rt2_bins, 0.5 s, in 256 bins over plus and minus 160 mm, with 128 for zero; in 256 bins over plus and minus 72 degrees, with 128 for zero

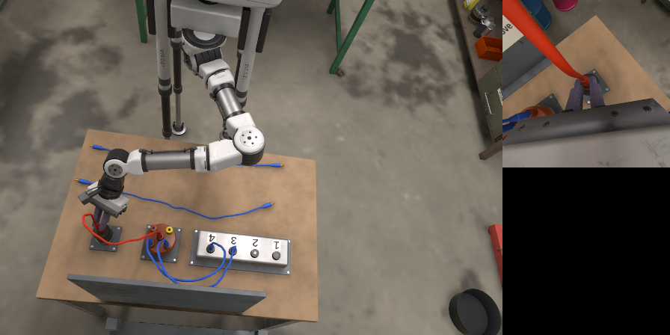R 773 -232 130, 55 -24 -80, -41 -91 -1, 13. Base. Camera 1092 66 1256, -45 11 -88, -7 98 16

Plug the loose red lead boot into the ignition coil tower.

0 127 129 115 129 129 128 254 128 128 128
